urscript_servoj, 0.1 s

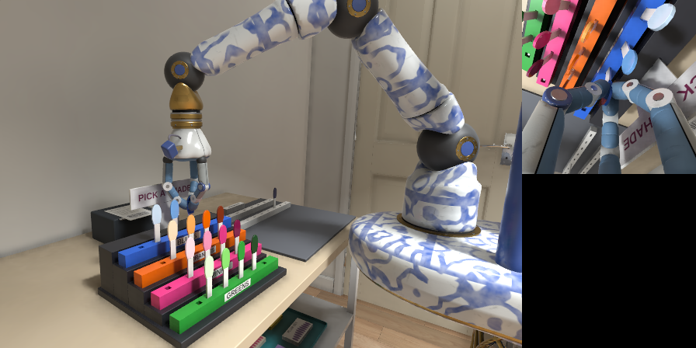R joints -44 37 -9 81 8 64 36, 476 325 151, -3 0 -100, 100 -5 -3, 0, tips 0 -8 146, 5 6 144, -6 6 144. Torso joints 515. Base. Camera 28 758 325, 53 -83 -18, -84 -55 3
servoj([-0.7593, 0.6507, -0.1620, 1.4152, 0.1311, 1.1113, 0.6228])
rq_move(255)
set_thumb([0.000, -0.008, 0.146])
set_index([0.005, 0.006, 0.144])
set_middle([-0.006, 0.006, 0.144])
set_torso([0.515])
set_base([0.000, 0.000, 0.0000])

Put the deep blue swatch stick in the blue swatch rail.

rq_move(239)
set_thumb([0.000, 0.010, 0.134])
set_index([-0.012, -0.008, 0.131])
set_middle([0.010, -0.006, 0.131])
set_base([0.000, 0.000, 0.0001])
